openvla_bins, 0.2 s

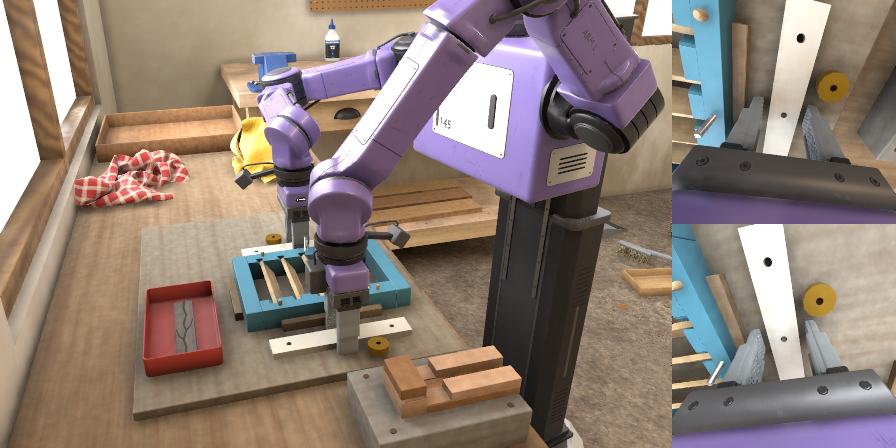R -71 37 1062, 1 91 42, -28 -40 87, 49. L 8 152 814, 1 91 42, 27 40 -87, 48. Base. Camera 1309, -1 -91 -42

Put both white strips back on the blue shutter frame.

128 128 128 128 130 129 59 127 128 128 128 128 128 59 128 128 128
